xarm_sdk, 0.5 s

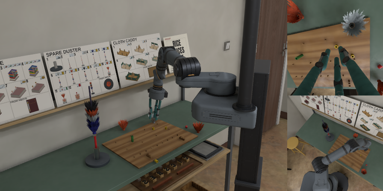R 533 -303 103, 12 9 -99, 13 -99 -8, 32. Base. Camera -136 1270 888, 40 -85 -35, -91 -41 -4
arm.set_servo_cartesian([533.0, -303.4, 102.6, -175.5, -7.7, 6.6])
arm.set_gripper_position(211)
base.move(0.0, 0.0, 0.0)

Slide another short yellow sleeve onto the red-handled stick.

arm.set_servo_cartesian([535.4, -300.0, 44.2, -175.5, -7.7, 6.6])
base.move(0.1, -0.1, 0.0)
